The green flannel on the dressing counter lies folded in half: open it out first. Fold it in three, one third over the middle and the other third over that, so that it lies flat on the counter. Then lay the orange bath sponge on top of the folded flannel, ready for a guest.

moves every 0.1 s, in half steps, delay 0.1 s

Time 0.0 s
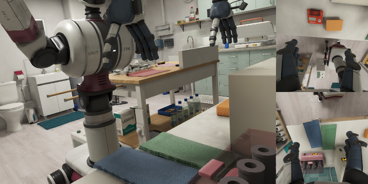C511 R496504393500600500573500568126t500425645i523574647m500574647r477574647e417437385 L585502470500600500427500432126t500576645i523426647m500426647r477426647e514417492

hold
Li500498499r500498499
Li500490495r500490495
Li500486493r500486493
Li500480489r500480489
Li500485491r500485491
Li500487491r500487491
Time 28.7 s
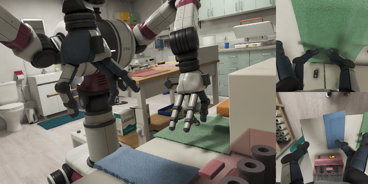C511 R475524359499600500573500568072t500454645i523603629m500544647r477603629e399452377 L545555405512599488573500569013t500518643i523399630m500487644r477400632e555456478

L586500551494502494500t500503502i500499499m500494503r500497497
L583506549i500499499m500496502r500497497
L578516544i500496497e542512546
L566522537e538518539
L542530523i500498498m500499500
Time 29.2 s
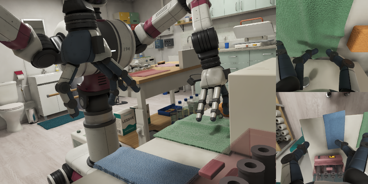C511 R475524359499600500573500568072t500454645i523603629m500544647r477603629e399451377 L566558417514598485573500568021t500520645i523398630m500482647r477400632e565456491

L518536508
L508534498
L510526494
L517504491
L517486491t500504500m500495500
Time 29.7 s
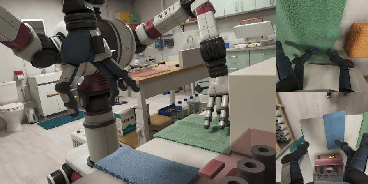C511 R475524359499600500573500568072t500454645i523603629m500544647r477603629e399451377 L571564418514598485573500568021t500520645i523397629m500482646r477400632e567460490

L508466491t500505500m500494500
L488448488502498501500t500504500m500496500
L449456479506498506500t500502500m500499500e483486485
L418478465508498510500e472502458
L406496458512496512500e465514445
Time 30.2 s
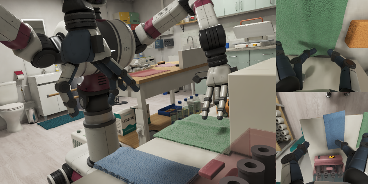C511 R475524359499600500573501568072t500454645i523603629m500544647r477603629e399451377 L562555413511599489573500569030t500525645i523397629m500477647r477400632e563457487

L404498454512496512500
L406502454510496511500
L410508451508496507500
L416512450507498504500
L420512450507498504500
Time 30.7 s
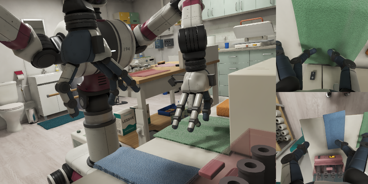C511 R475524359499600500573501568072t500454645i523603629m500544647r477603629e399451377 L538556400504600498570499571030t500525645i523397629m500477647r477400632e550462471

L436510459505498503500e458534457
L455508471503498502500
L477504484
L491502495501500503500
hold
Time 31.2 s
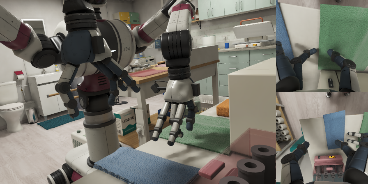C511 R475524359499600500573500568072t500454645i523603629m500544647r477603629e399451377 L527558393502600502569498572030t500525645i523397629m500477647r477400632e543468463

hold
L501520498498500499500
L502538497
L503536499
L503522499
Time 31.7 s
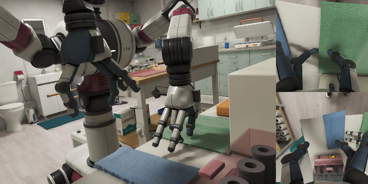C511 R475524359499600500573500568072t500454645i523603629m500544647r477603629e399451377 L528564393501600501569498572030t500525645i523397629m500477647r477400632e543471462

L500512500
L500508500500498500500t500496500m500504500r500497497
Lt500495500m500505500
Lt500498500i500501501m500502500
Lt500497499i500504503m500504499r500499499
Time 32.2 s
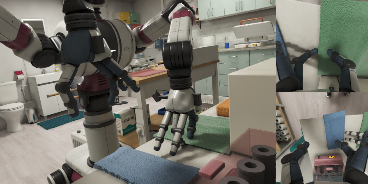C511 R475524359499600500573500568072t500454645i523603629m500544647r477603629e399451377 L528565393502600502569497573024t500523645i523398630m500481646r477401633e542472462

Lt500499500i500501500m500502500r500497497
Lt500497500i500503502m500504499r500498498
L498506499496500502500i500503503r500499499
L501504503488500512500i500502502r500500499
L504502505478500522500i500504503
L506502506472502528500i500505504m500501500r500499499
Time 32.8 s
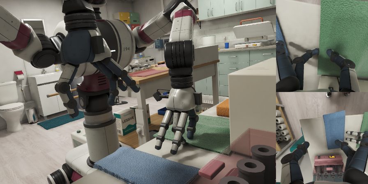C511 R475524359499600500573500568072t500454645i523603629m500544647r477603629e399451377 L528564393495600494568508573019t500521644i523403633m500484646r477405636e548470466

L504502505471502529500t500498500m500502500
L504502505472500528500t500498500
R501500498 L504502505475500527500i500502501
L504502505477500523500t500499500e558534551
L506502506479500520500m500501500
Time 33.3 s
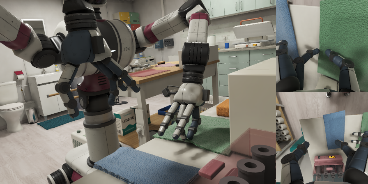C511 R475524359499600500573500568072t500454645i523603629m500544647r477603629e399452377 L529563394474592471563539567015t500518644i523407637m500485646r477406636e564473480

L502502504487500513500t500501501i500499499r500496497
L500502500494500506500i500497498
Li500496498m500500501r500495496
Li500496497m500499500r500496497
Lt500500501m500502500
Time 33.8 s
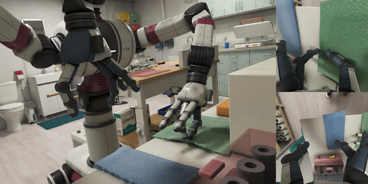C511 R475524359499600500573500568072t500454645i523603629m500544647r477603629e399452377 L530563395469588465561547564014t500517644i523402634m500485646r477402633e568476483

Lt500498500m500505498r500500499
L500504500503500499500i500499499r500502502
L498506499513502489500t500498500i500499499m500505499r500503502
L495508497525502478500m500503500
L492510493533500468500m500501500
